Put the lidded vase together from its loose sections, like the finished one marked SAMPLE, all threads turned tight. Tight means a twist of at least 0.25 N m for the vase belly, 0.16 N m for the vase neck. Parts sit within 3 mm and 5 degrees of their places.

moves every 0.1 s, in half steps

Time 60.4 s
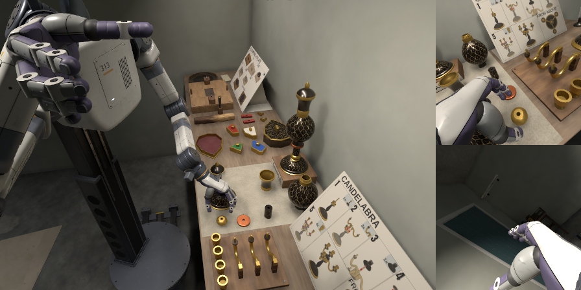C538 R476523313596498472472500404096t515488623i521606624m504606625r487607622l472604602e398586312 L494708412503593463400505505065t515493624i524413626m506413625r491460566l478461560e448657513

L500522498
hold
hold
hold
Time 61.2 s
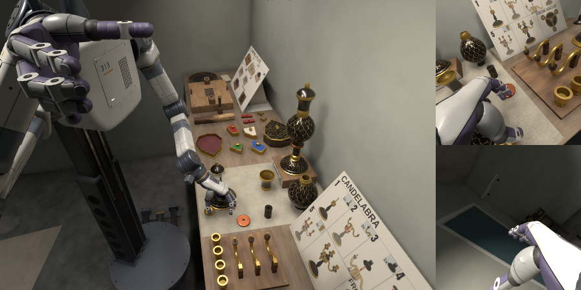C538 R476523313596498472472500404096t515488623i521606624m504606625r487607622l472604602e398586312 L494710412503593463400505504065t515493624i524413626m506413625r491460566l478461560e448658512

L464496505502500500500
L450488524502502500500
L452480544502502500500e481498551
L462488554502502500500
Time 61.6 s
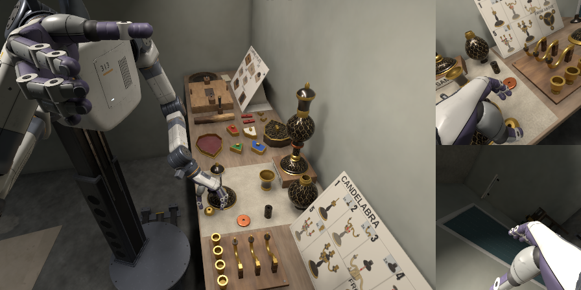C538 R476523313596498472472500404096t515488623i521606624m504606625r487607622l472604602e398586312 L485707418503593464400505505065t515493624i524413626m506413625r491460566l478461560e444658517

L477500549502502502500
L489512529
L496516509500502500500
hold
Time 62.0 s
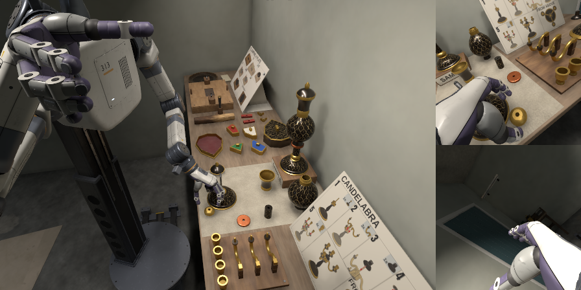C538 R476523313596498472472500404096t515488623i521606624m504606625r487607622l472604602e398586312 L483709423503594465400505507065t515493624i524413626m506413625r491460566l478461560e442658524

hold
L500500500
hold
hold
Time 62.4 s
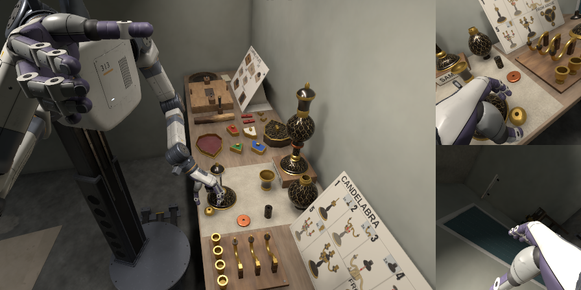C538 R476523313596498472472500404096t515488623i521606624m504606625r487607622l472604602e398586312 L483709423503594465400505507065t515493624i524413626m506413625r491460566l478461560e442658524

L503510495510524498500t500495500i500504500m500505500
L506520491518548497500
L508532490520552496500t500495500i500504500m500505500e568478503
L502538491516540497500t500499500i500500499m500501500
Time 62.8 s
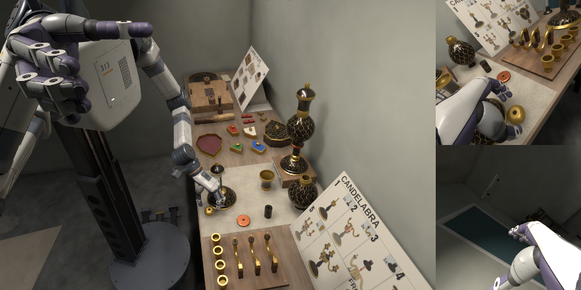C538 R476523313596498472472500404096t515488623i521606624m504606625r487607622l472604602e398586312 L483714422496597475406505534055t515488624i524418626m506419625r491460566l478461560e450655524

L499538494508522498500t500489499i499505499m500505499r500500499l501500499
L499532494t500498500i500503500m500502500r499500500l501500500
L497520496500502500500t500489499i500507500m500507499r500500499l500500499
Lt500504500i500500501m500499500r500500501l500500501
